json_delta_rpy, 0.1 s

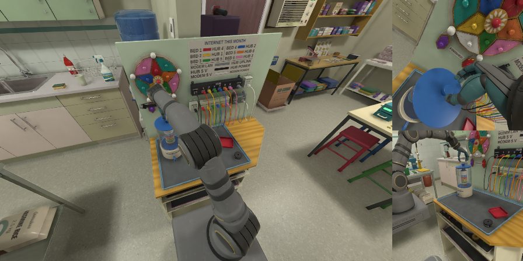R 617 118 325, 0 0 -100, 96 -27 0, 42, tips 13 13 104, 18 67 105, 4 68 105. Base. Head -18 44. Camera 18 134 765, 68 -22 -69, -31 -95 0

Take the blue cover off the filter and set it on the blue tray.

{"arm": {"position": {"x": 0.2, "y": -0.2, "z": -6.1}, "grip": 0.48, "thumb": {"thumb_x": 0.0, "thumb_y": 3.3, "thumb_z": 0.0}, "index": {"index_x": 0.0, "index_y": -2.4, "index_z": 0.0}, "middle": {"middle_x": 0.0, "middle_y": -1.5, "middle_z": 0.0}}}
